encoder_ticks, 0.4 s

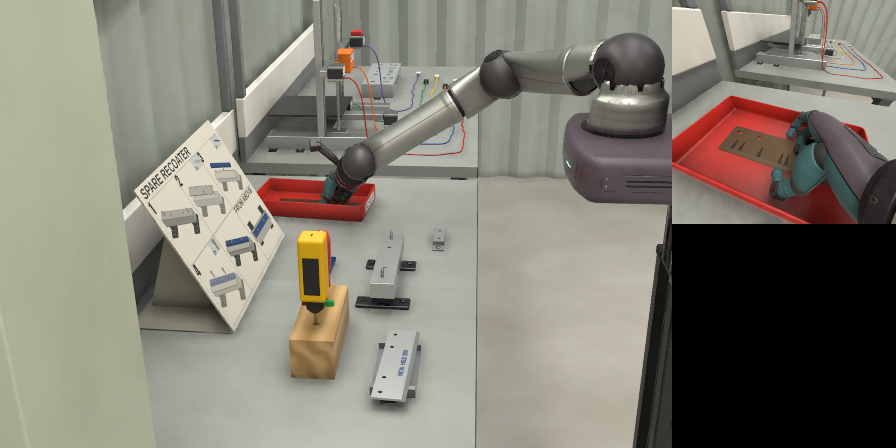R joints 55 103 62 63 28 -58 -29, 672 -360 10, 55 -11 -82, -8 -99 8, 34, tips 16 14 112, 15 82 113, 6 44 70, -10 40 62, -22 40 55. Torso joints 863. Base. Camera 330 1484 752, 15 -91 -39, -99 -15 -3
2672,3217,2754,2762,2371,1389,1716,34,16,14,112,15,82,113,6,44,70,-10,40,62,-22,40,55,863,0,0,2048

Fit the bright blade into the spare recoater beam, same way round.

2688,3181,2760,2811,2391,1365,1707,37,15,11,113,15,82,113,6,44,73,-10,40,65,-21,39,59,863,0,0,2048
